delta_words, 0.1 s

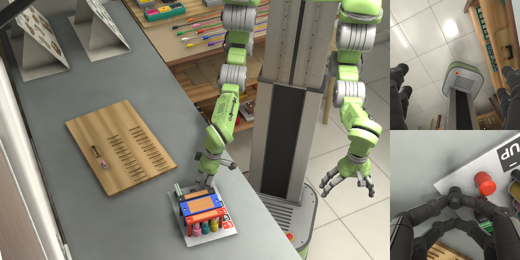R 14 1374 1161, -21 98 6, -21 2 -98, 12, tips 18 -13 145, 18 14 145, -18 5 142, -18 -5 143. L 469 1254 1018, 0 100 0, -100 0 0, 126, tips 18 74 147, 18 -74 147, -18 -74 147, -18 74 147. Base. Camera 1415, -1 70 72, 100 1 0

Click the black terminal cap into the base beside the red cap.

R down 17 away 4 tipaway 1 close 12t500524487i499466481m500475484r500525484 L left 1 near 1 B500500500
